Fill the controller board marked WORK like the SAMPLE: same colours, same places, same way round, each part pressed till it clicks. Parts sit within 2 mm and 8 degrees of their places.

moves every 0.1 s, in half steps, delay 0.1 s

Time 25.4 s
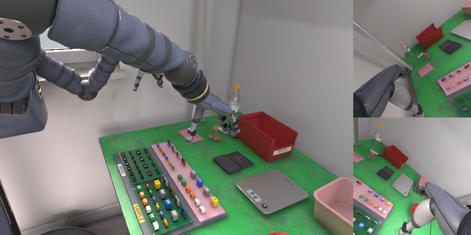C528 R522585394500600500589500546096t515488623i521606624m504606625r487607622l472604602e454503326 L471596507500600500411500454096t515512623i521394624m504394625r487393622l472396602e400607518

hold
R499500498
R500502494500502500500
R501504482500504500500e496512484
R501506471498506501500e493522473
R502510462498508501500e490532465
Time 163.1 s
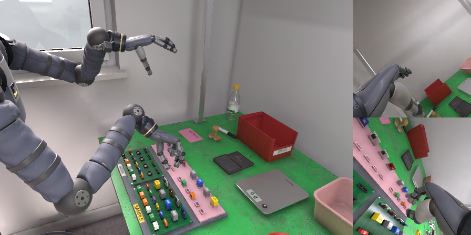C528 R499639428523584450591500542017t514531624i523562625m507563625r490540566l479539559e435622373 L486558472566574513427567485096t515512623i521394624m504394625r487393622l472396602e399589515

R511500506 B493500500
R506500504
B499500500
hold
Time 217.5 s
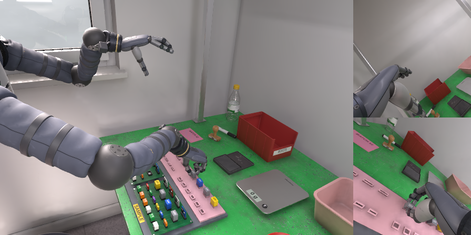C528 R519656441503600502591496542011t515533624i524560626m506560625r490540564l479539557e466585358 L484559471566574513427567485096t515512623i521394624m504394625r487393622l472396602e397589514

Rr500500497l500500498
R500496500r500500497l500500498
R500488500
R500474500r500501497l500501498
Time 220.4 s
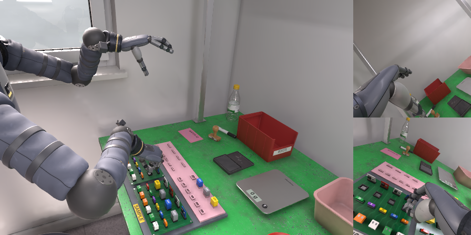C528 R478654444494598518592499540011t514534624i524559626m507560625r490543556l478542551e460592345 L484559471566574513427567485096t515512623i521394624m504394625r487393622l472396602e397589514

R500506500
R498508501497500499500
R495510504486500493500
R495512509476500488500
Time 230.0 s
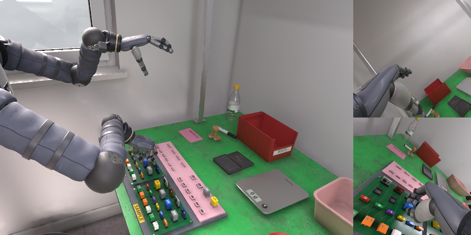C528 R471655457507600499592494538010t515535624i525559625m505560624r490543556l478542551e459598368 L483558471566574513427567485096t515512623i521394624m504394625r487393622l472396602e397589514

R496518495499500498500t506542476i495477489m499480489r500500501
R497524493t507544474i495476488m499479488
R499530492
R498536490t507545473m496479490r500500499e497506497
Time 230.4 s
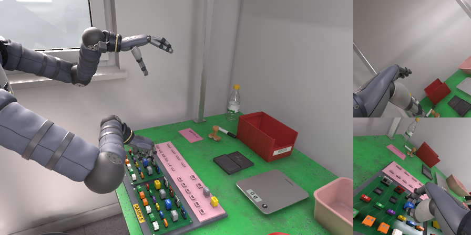C528 R471656457509600500592492538009t515535624i524559625m509559624r490543556l478542551e459598368 L483558471566574513427567485096t515512623i521394624m504394625r487393622l472396602e397589514

R498540490e497506497
R496538491
hold
hold
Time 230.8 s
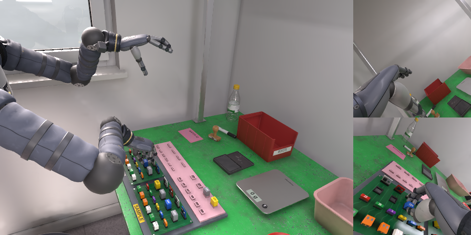C528 R471657456509600501592491538009t514536623i525559625m507561625r490543556l478541551e459598368 L483558471566574513427567485096t515512623i521394624m504394625r487393622l472396602e397589514

R498518496t505535482i495482492m499482491
R500502500t502513496i498494498m500494498
R500498500t500499500i500501500m499500500
R500496500t500498500i501502500m498502500
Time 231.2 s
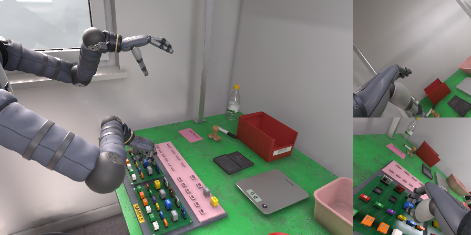C528 R471656456508600499592493538011t515535624i525560625m508561625r490543556l478541551e459598368 L484559471566574513427567485096t515512623i521394624m504394625r487393622l472396602e397589514

R499482498t500498500i501503500m499503500
R505466496
R525464483
R552476468501498502500t500498500i499500500m500499500r500499502l501498502e518468460
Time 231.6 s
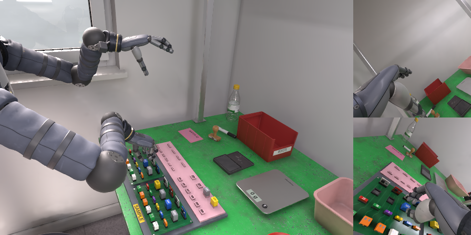C528 R472652456508600499592493538016t514532624i526563625m507564625r490543556l478541551e460597367 L483558471566574513427567485096t515512623i521394624m504394625r487393622l472396602e397589514

R573488452r500498506l500498505e518464445
R587496443501498502500i498500500r500498504l500499504e511468437
R591500438r500497504l500501504e506470437
R594498440503498501500r500498504l501500504e505470444
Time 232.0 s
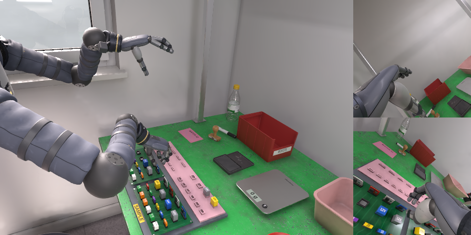C528 R488650445506600499592494539017t514531624i524563625m507563625r490541561l478540555e463590357 L484558471566574513427567485096t515512623i521394624m504394625r487393622l472396602e397589514

R592500440503498503500l501499504e503472449
R592500440e502472458
R594500440501498502500r500501501
R591500438501498502500r500501501
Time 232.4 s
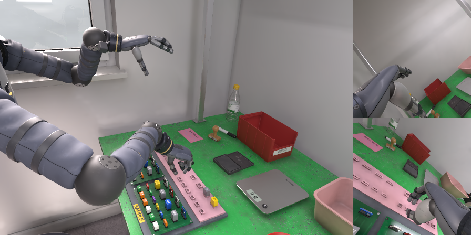C528 R508650432505600501591495540018t514531624i524563625m507563625r490539564l479539559e464584346 L484558471566574513427567485096t515512623i521394624m504394625r487393622l472396602e397589514

R587498443r500501501
R580502448501498502500
R561516460r500500501
R539528475
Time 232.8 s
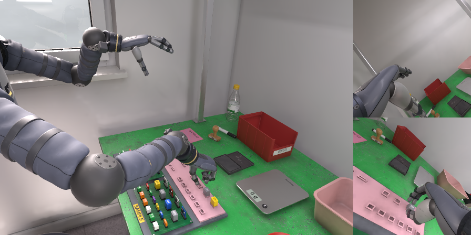C528 R527650420503600501591497542018t514531624i524563625m507563625r490540565l479539559e464580342 L484559471566574513427567485096t515512623i521394624m504394625r487393622l472396602e397589514

R517530489
R503524497
R498514501
R498506501
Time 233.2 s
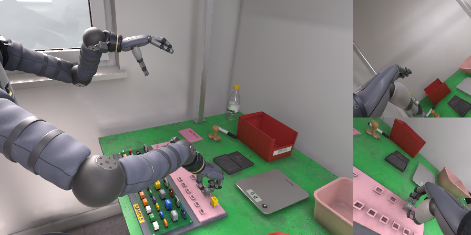C528 R530656418503600501591497542018t514531624i524563625m507563625r490540566l479539559e464582343 L484559471566574513427567485096t515512623i521394624m504394625r487393622l472396602e397589514

R500502500
hold
hold
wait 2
Rt501504500i500496500m500495500
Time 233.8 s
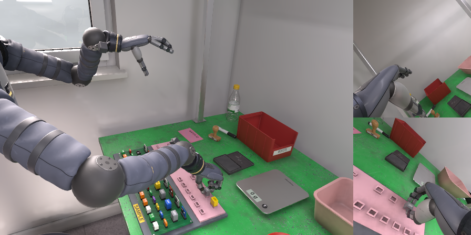C528 R530656418503600501591497542018t514531624i524563625m507563625r490540566l479539559e464582343 L484559471566574513427567485096t515512623i521394624m504394625r487393622l472396602e397589514

hold
Ri500495500m500495500
Ri500499499m499498499
Rt501508498i499497499m499497498r500501498l500500499
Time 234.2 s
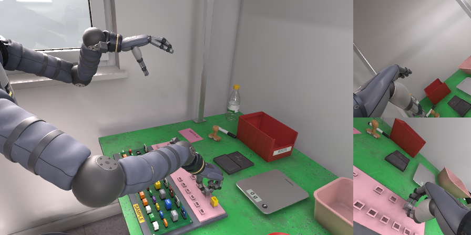C528 R530656418503600501591497542013t515532624i524560626m507560626r490540566l479539559e464582343 L484559471566574513427567485096t515512623i521394624m504394625r487393622l472396602e397589514

Rt502513496i499495498m499495497r500500497l500500497
Rt502514495i499494498m500494497l501500497
Rt501514496i499493498m500493497r500500497
R500496500t501513496r500500497l501501497
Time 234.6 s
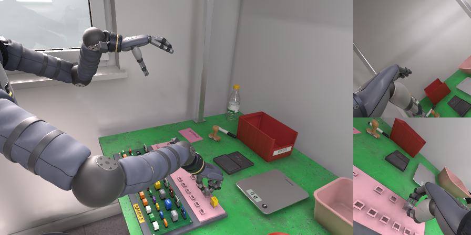C528 R530656418503600501591497542012t515534624i524560625m506560625r490540563l479539557e464582343 L484559471566574513427567485096t515512623i521394624m504394625r487393622l472396602e397589514

R498488501
R498474501r500500497l500500498e506482493
R498458501l500500498
R487452510503500501500r500501497l500500498
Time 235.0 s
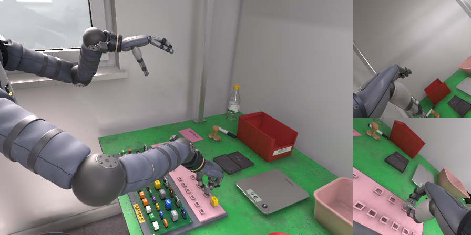C528 R530653418503600501591497542011t515534624i524560625m507560625r491540560l479540554e465581343 L484559471566574513427567485096t515512623i521394624m504394625r487393622l472396602e397589514

R466458527
R443472545505500502500
R426486557506500504500r499501499l500501499
R416496563506500504500
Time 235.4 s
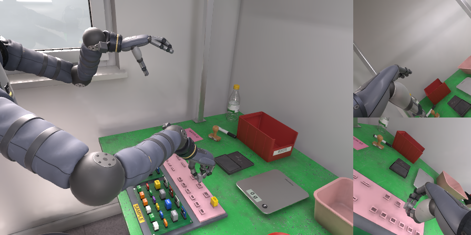C528 R521645425502600504591496541011t515534624i524560625m507560625r491541557l479540552e465578341 L484559471566574513427567485096t515512623i521394624m504394625r487393622l472396602e397589514

R415500566506500504500e500516522
R415500566508500503500r500501499l500501499e501516528
R416500565508500503500
R416502565506500504500
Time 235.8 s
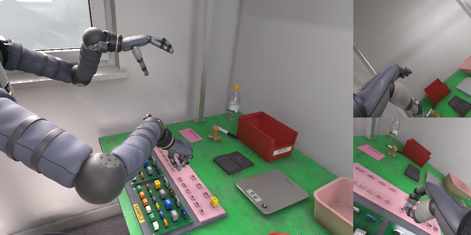C528 R503645439500600509591496541011t515534624i524560625m507560625r490542556l478541551e465582345 L484558471566574513427567485096t515512623i521394624m504394625r487393622l472396602e397588514

R416500565506498504500
R415500566506498504500
R415500566508500503500e497526551
R417504562508500503500
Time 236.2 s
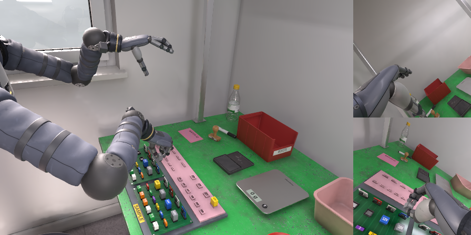C528 R484645453497599514591497542011t515534624i524560625m507560625r490542556l478542551e464588354 L484559471566574513427567485096t515512623i521394624m504394625r487393622l472396602e397588514

R424508557505500502500
R437518547503500503500
R455530534503500503500
R475534519503500501500
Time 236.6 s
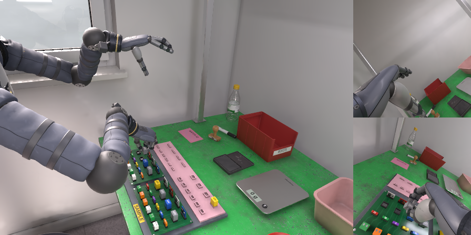C528 R469647465495598518591497541011t515534624i524560625m507560625r490542556l478542551e462595365 L484559471566574513427567485096t515512623i521394624m504394625r487393622l472396602e397589514

R490526506
R498516501
R502510499
hold
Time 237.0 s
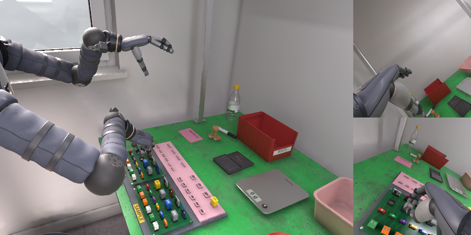C528 R467653466495598519591497541011t515534624i524560625m507560625r490542556l478542551e459598367 L484559471566574513427567485096t515512623i521394624m504394625r487393622l472396602e397589514

hold
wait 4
R497504499t501520492i498490496m499490496r500501500e503494501
R497508499498500501500t501524490i498488495m499488495
R499508498
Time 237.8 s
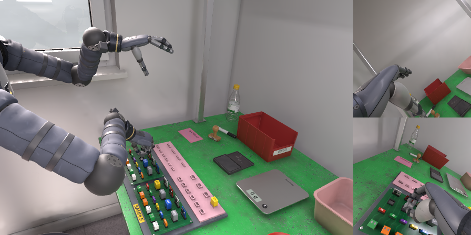C528 R467653466495598519591497541011t515534624i524560625m506560625r490542556l478542551e459598367 L484559471566574513427567485096t515512623i521394624m504394625r487393622l472396602e397589514

Ri498488496
R499506498t503523491m499487494
R500508500497500499500
R495510504486500493500
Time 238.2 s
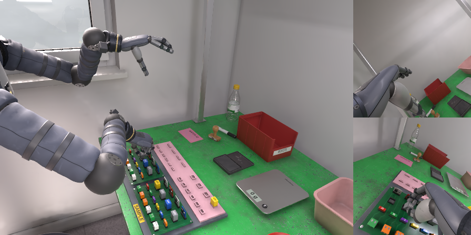C528 R467654466495598518591497541010t514535624i523560625m506560625r490543556l478542551e459598367 L484559471566574513427567485096t515512623i521394624m504394625r487393622l472396602e397588514

R493512509474500489500
R493516509471500488500
R494518507476500490500
hold
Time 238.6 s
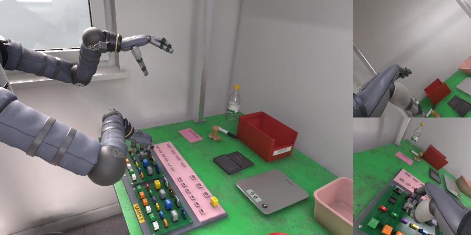C528 R467655467502600505591497542010t514534624i523559625m506560625r490543556l478542551e459598375 L483558471566574513427567485096t515512623i521394624m504394625r487393622l472396602e397588514

R497516497
hold
hold
R497518497497500499500t504528488i498485494m500485493
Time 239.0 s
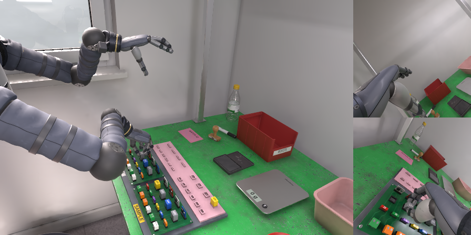C528 R466655468504600500591496542010t514535624i523559625m506560625r490543556l478541551e458598378 L483558471566574513427567485096t515512623i521394624m504394625r487393622l472396602e397589514

R496520495499500498500t507541477i496478490m499478489
R497526493t507543475i496477489m498477488
R497532493498500501500t507543474m497477487
R498536494i492485493m498475486
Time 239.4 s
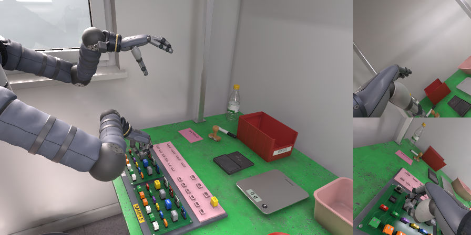C528 R466656468506600501591495542005t513538622i528553623m507561626r490543556l478542551e458598378 L483558471566574513427567485096t515512623i521394624m504394625r487393622l472396602e397589514

R500542489t510538477i494483491
R501540487
Rt511532481i494485492m499469484
hold
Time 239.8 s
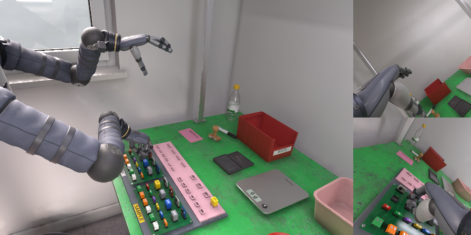C528 R465657468507600502590493542000t509545619i524554623m505568628r490543556l478542551e457599378 L483558471566574513428567485096t515512623i521394624m504394625r487393622l472396602e397588514

R503536486
Rt510527484i494489494m499465482
hold
R504532488t510521488i495493496m499464482
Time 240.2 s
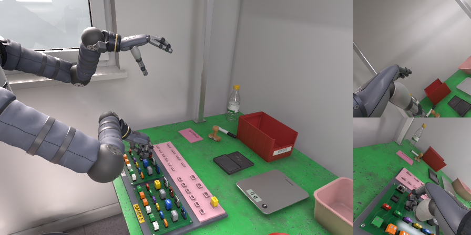C528 R465657468507600502591493542000t510551616i525548621m506572630r490543556l478542551e457599378 L483558471566574513427567485096t515512623i521394624m504394625r487393622l472396602e397589514

R504526490t510515493i497495498m500467485r499500499
R505516491t510509497i498497499m501471487
R504508494t509506498i498499499m501472488e504494505
R504500498t509504499i499501500m500474489
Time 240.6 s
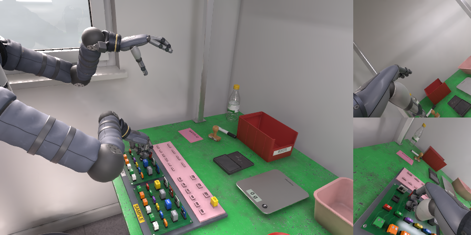C528 R465657469506600501591494541000t507551616i523548621m505573630r490543556l478542551e457600379 L483558471566574513427567485096t515512623i521394624m504394625r487393622l472396602e397589514

R504494498t509502500i499503501m499475490
R503490497t510502501i500504502
R503486497t509503500i501507503m499477491
R502486499t508506498i501509504m499480492
